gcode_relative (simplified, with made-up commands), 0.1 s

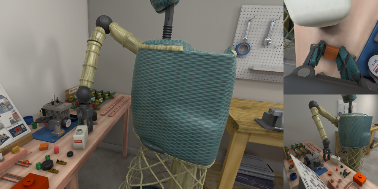R 474 108 20, 0 0 -100, 99 13 0, 47. Base. Camera -151 749 529, 36 -88 -29, -91 -40 7

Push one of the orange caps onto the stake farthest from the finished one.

G91 G1 X0.0 Y0.0 Z0.0 A0.0 B0.0 C0.0 S22.3
